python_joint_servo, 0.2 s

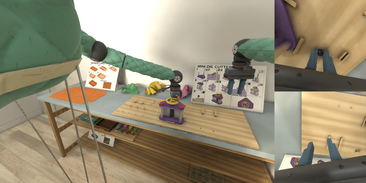R joints 20 60 -28 98 61 -88 2, 686 -567 192, 0 0 -100, -31 95 0, 35. L joints 59 -5 -96 55 66 -70 -6, 757 -262 24, 0 0 -100, 95 31 0, 15. Torso joints 945. Base. Camera -77 -389 458, 84 41 -36, 42 -91 -5
right.servo_j([0.347, 1.054, -0.494, 1.705, 1.072, -1.538, 0.037])
right.gripper.move(0.035)
left.servo_j([1.038, -0.091, -1.680, 0.960, 1.148, -1.225, -0.105])
left.gripper.move(0.015)
torso.move(0.945)
base.move(0.000, 0.000, 0.000)

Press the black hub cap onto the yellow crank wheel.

left.servo_j([1.038, -0.092, -1.680, 0.958, 1.148, -1.224, -0.106])
left.gripper.move(0.000)
